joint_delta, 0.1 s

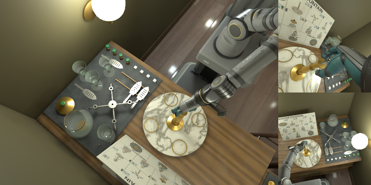R joints -71 31 -71 117 5 26 45, 492 6 232, -2 0 -100, 78 -63 -1, 44, tips 12 11 104, 20 67 105, 5 68 105. Torso joints 586. Base. Camera 770 -11 1044, -27 -21 -94, -61 79 0

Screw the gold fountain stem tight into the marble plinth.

R737320728555494368156501t500499500i500500500m500499500 B500500500
